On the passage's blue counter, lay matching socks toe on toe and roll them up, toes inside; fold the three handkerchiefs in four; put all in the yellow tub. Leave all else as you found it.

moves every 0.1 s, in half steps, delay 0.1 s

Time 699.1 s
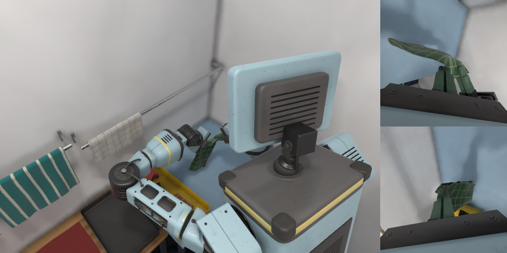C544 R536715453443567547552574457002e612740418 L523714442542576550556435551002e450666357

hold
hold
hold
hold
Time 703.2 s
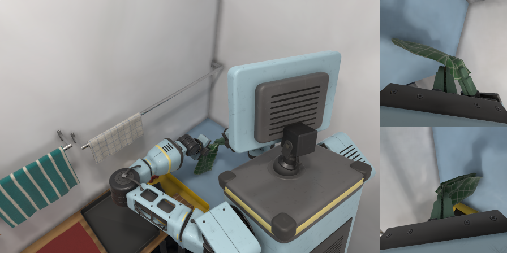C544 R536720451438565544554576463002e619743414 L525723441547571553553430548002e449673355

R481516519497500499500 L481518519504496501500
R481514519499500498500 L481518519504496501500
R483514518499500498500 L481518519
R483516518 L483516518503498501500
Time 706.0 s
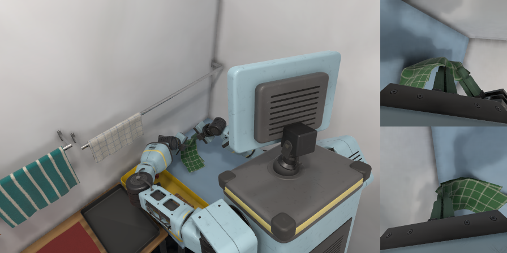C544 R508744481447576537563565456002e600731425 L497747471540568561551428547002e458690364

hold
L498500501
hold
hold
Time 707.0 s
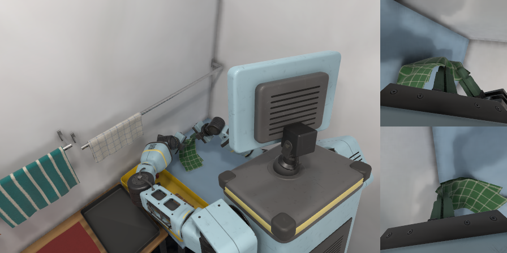C544 R507744482447576537563565456002e598730425 L496748471540568561551428547002e460691365

R511474488503506503500 L508472487492498484500
R513476487 L509472484492498484500
R513476487501504502500 L512470485492500484500
R513476487503504503500 L512474485492500484500
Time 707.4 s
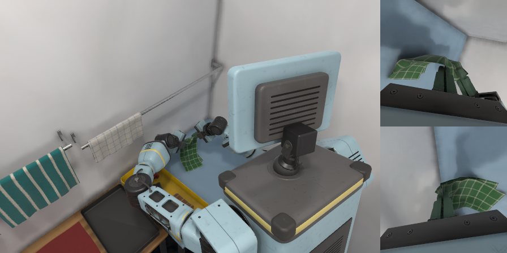C544 R509739479447575540560566455002e600731424 L498742469547566558542425551002e458690363

R514476487503506503500 L514474485492498484500
R514478487503506503500 L515474482492498484500
R514478485501504504500 L513474483492498484500
R516478484501504504500 L513476483492498484500
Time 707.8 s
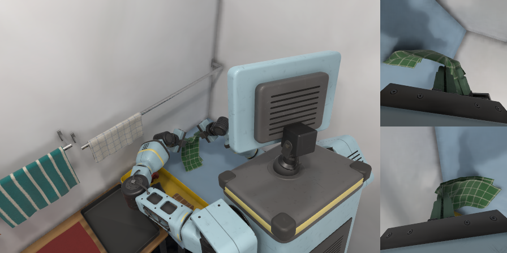C544 R512734477447573543557569454002e601733423 L501737466553564556533424555002e456690361

R516478484503504501500 L516478484492498484500
R515480482503504501500 L518476483494500483500
R517480482501504504500e504510486 L517476482495500485500e490494489
R519480481501504504500 L518478479495498485500
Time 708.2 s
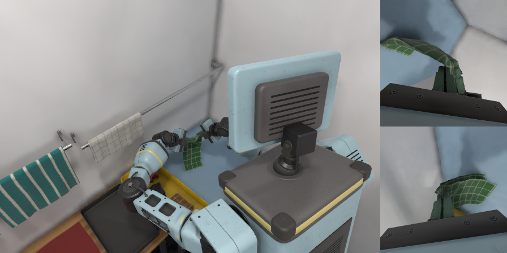C544 R516729473447571546554571454002e603735422 L504731462561559553522423560002e454690358

R520480478503504501500 L522476478496498487500
R524480477503504501500 L523476475496498487500
R526478476503504501500 L525476475496498487500
R528478476503504501500 L526476472496498487500
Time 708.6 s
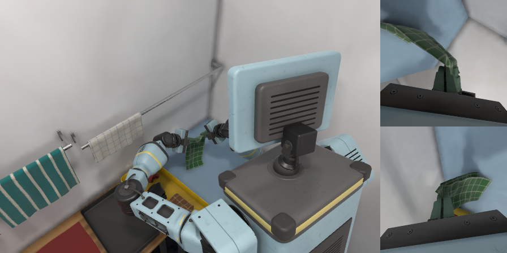C544 R520725468447569549551572453002e605737420 L508727457565555552515423562002e452689355

R528478476 L526476472496498487500
R529480473501504502500 L528476471496500487500
R529482473501504502500 L528478471495500485500
R528484476503504501500 L526480472495498485500
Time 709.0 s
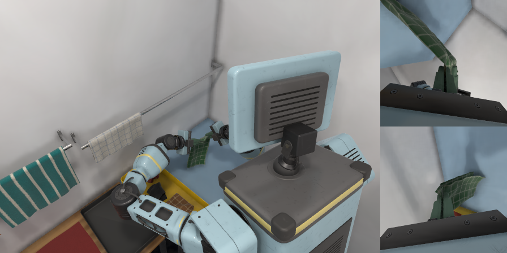C544 R527720462447568551549574453002e607738418 L515721451571549551505425565002e449688351

R526484476503504503500 L525482473496498487500
R526484476 L525484475496498487500e491492486
R525486479501502502500 L524484477496498487500e494496487
R521488482501504502500 L520486478496498487500e496502489
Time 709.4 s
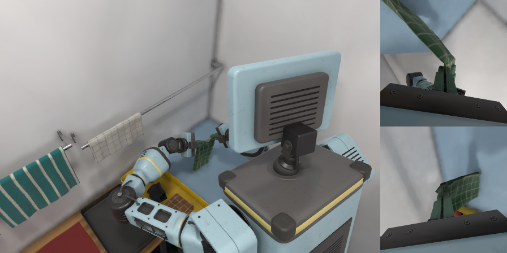C544 R533717457447566554546575453002e610740417 L520717445574543551496427568002e447688348

R518494483503504501500 L515492482494498487500e496510489
R514496485503504501500 L514496485496500487500e499512490
R511498490 L513498487497500491500e499510492
R508498493 L508496493
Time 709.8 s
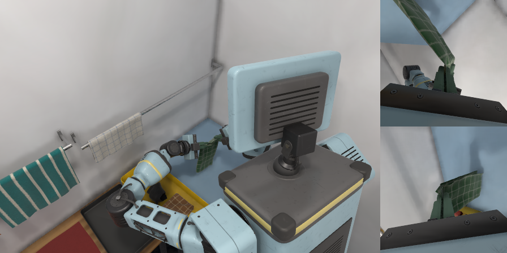C544 R536715453448564556544576453002e611741415 L524716441578538550489430570002e447690346

R506502494 L506502494
R506500494 L506500494
hold
hold
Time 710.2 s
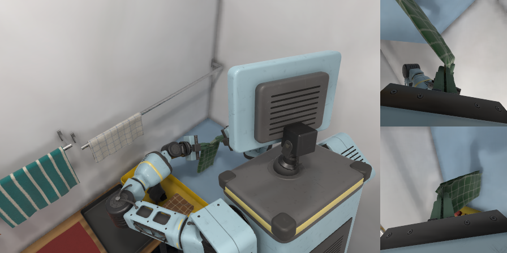C544 R538715452448564556544576453002e612742415 L525715440578538550489430571002e446690345

hold
hold
hold
hold
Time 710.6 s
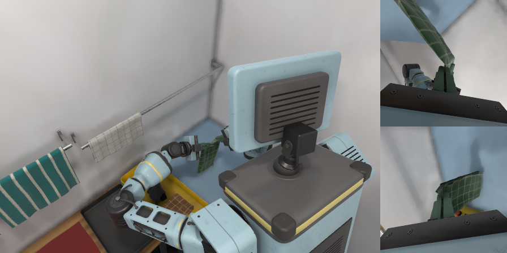C544 R538715452448565556544576453002e612742415 L525715440578538550489430571002e446690345

hold
hold
hold
hold
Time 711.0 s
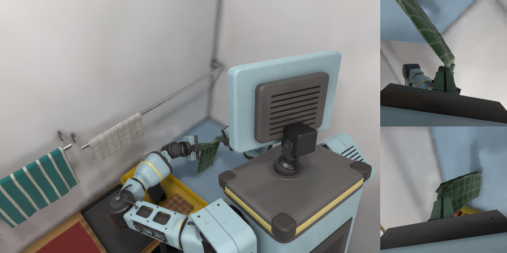C544 R538715452448565556544576453002e612742415 L525715440578538550489430571002e446690345

hold
hold
R497510503 L497510503
R494518506 L494520506499500498500
R492524507e504508488 L492524509
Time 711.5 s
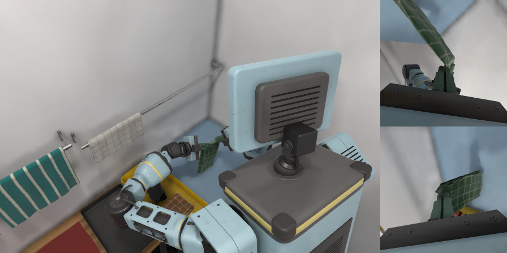C544 R537716452448565556544576453002e613742414 L525716440578538550489430571002e447690345

R491522510497500499500 L492520509499500498500
R491522510 L491520510497500499500
R491520510 L491520510
R491522510499500498500 L491522511
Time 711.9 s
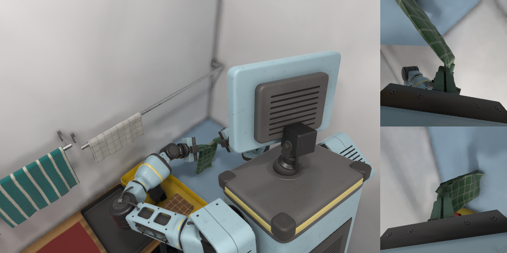C544 R535722455448566555545576452002e613743413 L523721442578537549488431571002e448694345

R491520510 L489522512499498498500
R489520512497500499500 L489520510
R489520512 L489520510497500499500
R487520513497500499500 L489520512498500501500
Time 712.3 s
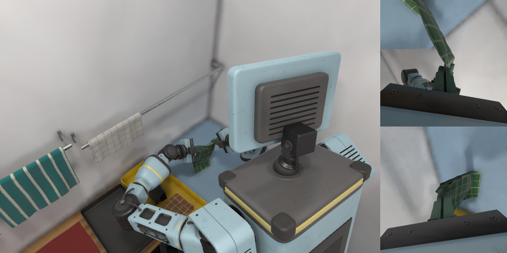C544 R533726457449567554546574451002e614743412 L520726445578537550487432572002e450698346

R487520513497500497500 L488518515
R486518513496500495500 L486520515499498503500
R486518513496500495500 L486520515
R484518516494500496500 L484520516499498504500
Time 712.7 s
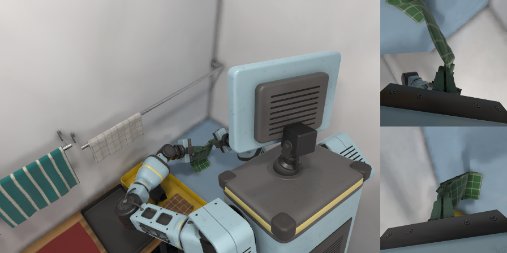C544 R531730460451569553547572450002e613743413 L518730447578538550487432572002e451700348

R484518516494500496500 L484518516499498504500
R484518516 L482518517499500504500
R484518516497500497500 L484518516497500503500
R484518516494500496500 L485516518499498503500e507496515
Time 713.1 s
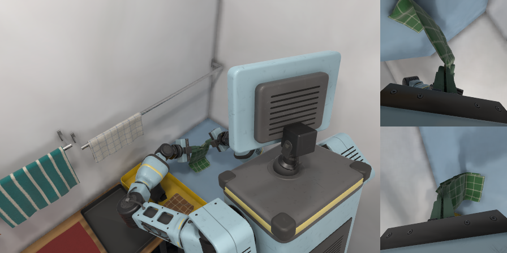C544 R527734463453572550549569447002e611742414 L514734451577541550489433573002e453701350

R484516516494500496500 L485516518499498503500
R491510510 L489510510
L497504503
hold
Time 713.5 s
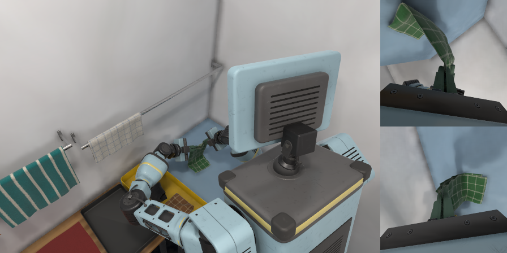C544 R524737466455575548551566445002e608740416 L512737454576542550489433574002e455701352

hold
hold
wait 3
R494508508499500498500 L494508506501500502500
R486514515497500497500 L486514513499500504500
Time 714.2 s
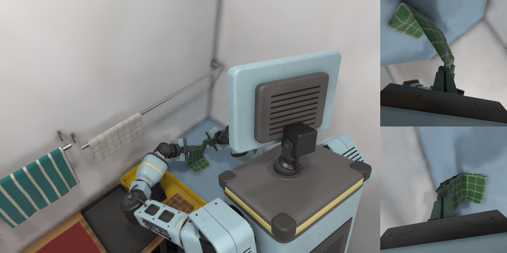C544 R524737466455575548551566445002e608740416 L512737454576542550489433574002e455701352

R482516517497500497500 L483516518500498506500
R484516516 L483514518503498509500
R484516516 L484516516504498511500
R484514516 L484516516502498512500
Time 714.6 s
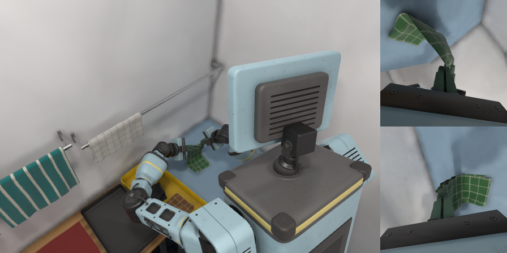C544 R521740469456577547552564444002e606738417 L509740457573545551491432573002e456701354

R484514516 L485514518502498512500
R482514517 L485514518504498511500
R482514517 L484514516504498511500
R484512516 L482514517502498512500
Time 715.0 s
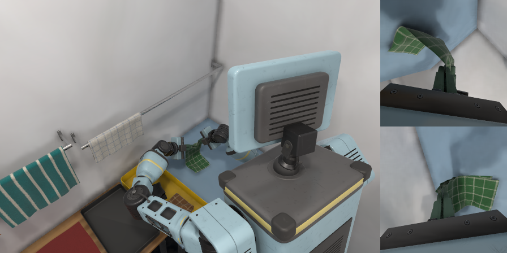C544 R518743472456577547552564444002e604737418 L506743460569550552496430572002e457700357

R484512516 L483512518502498512500
R484512516 L484512516504498511500
R491508510 L491508510
hold
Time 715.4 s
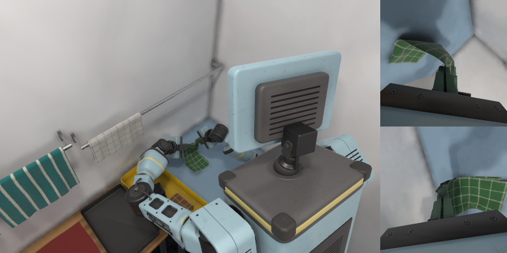C544 R514746476456577547552564444002e602736419 L502746464563555555502428570002e459700359

hold
hold
hold
R503506497 L503506497499504503500
R504512492 L506512492497508505500
